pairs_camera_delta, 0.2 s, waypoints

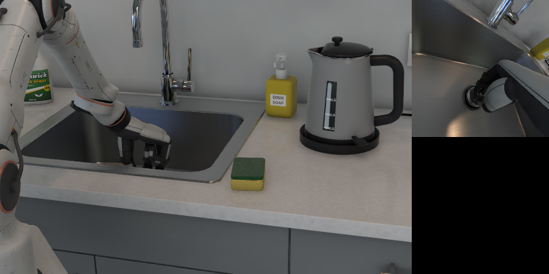R -157 104 1738, 3 93 37, 72 -28 63, 8, tips 21 51 176, 34 78 177, 8 83 178, -14 61 79, -31 60 72. Camera 1514, -3 -93 -37

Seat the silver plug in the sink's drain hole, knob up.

position x=+0 y=+17 z=+7 rotation rx=+0.3 ry=+0.5 rz=+0.2 grip=-8 thumb thumb_x=+0 thumb_y=+16 thumb_z=-5 index index_x=-2 index_y=-6 index_z=-2 middle middle_x=+0 middle_y=-10 middle_z=-4 ring ring_x=+0 ring_y=+0 ring_z=+0 little little_x=+1 little_y=-1 little_z=+0
